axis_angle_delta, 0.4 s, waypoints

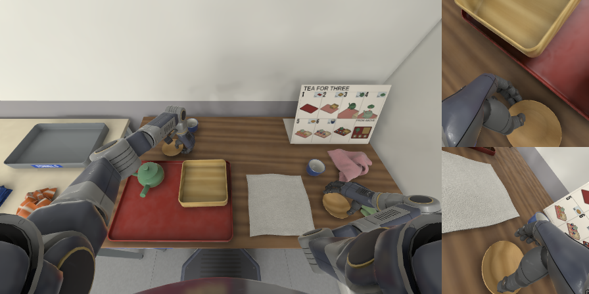R 316 -475 55, 2 1 -100, 83 56 3, 90, tips 15 -6 125, 21 100 126, 4 99 125, -12 100 121, -28 98 106. L 598 207 23, 15 54 -83, 21 80 56, 20, tips 15 -29 124, 24 -64 125, 7 -64 126, -10 -40 66, -22 -39 59. Base. Head 0 54. Camera 106 -1 731, 58 0 -82, 0 -100 0

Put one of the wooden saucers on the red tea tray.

right position: 0.0 0.0 0.0; gripper: 9.1; thumb: 0.0 0.0 0.0; index: 0.0 0.0 0.0; middle: 0.0 0.0 0.0; ring: 0.0 0.0 0.0; little: 0.0 0.1 -0.1
left position: 0.1 0.4 -0.1; rotation: 0.98 0.06 0.20 0.2; gripper: 1.9; thumb: 0.0 -0.2 0.0; index: 0.0 0.1 0.0; middle: 0.0 0.2 0.0; ring: 0.0 0.0 0.0; little: 0.0 0.0 0.1
base: 0.0 0.0 0.0
